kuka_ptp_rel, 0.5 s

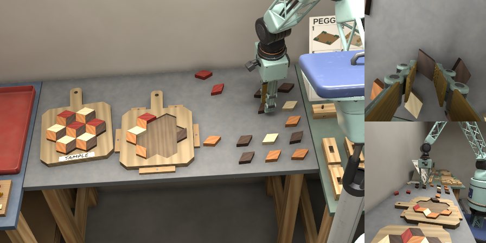R joints -23 36 113 0 32 105, 676 271 836, 0 0 -100, 99 15 0, 34. Torso joints 23. Base. Camera -634 521 2285, 65 3 -76, -3 -100 -6

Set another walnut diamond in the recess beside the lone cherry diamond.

PTP_REL {A1 -0.31, A2 -1.62, A3 -0.69, A4 0.00, A5 2.35, A6 0.31}
GRIP(24.4)
